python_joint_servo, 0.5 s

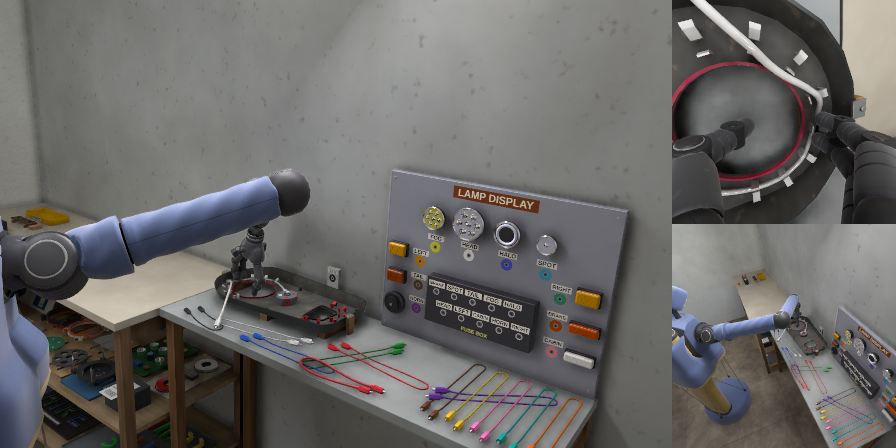R joints -34 108 22 96 -59 16 82, 711 -697 41, 23 13 -96, 85 45 27, 78, tips 0 -51 177, 15 50 178, -15 50 178. Torso joints 595. Base. Camera -1272 -596 832, 94 -19 -28, -19 -98 4
arm.servo_j([-0.590, 1.889, 0.378, 1.669, -1.035, 0.280, 1.437])
arm.gripper.move(0.078)
arm.move_thumb(0.000, -0.051, 0.177)
arm.move_index(0.015, 0.050, 0.178)
arm.move_middle(-0.015, 0.050, 0.178)
torso.move(0.595)
base.move(0.000, 0.000, 0.000)

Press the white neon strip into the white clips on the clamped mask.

arm.servo_j([-0.572, 1.897, 0.374, 1.670, -1.052, 0.288, 1.421])
arm.gripper.move(0.077)
arm.move_index(0.015, 0.048, 0.178)
arm.move_middle(-0.015, 0.049, 0.178)
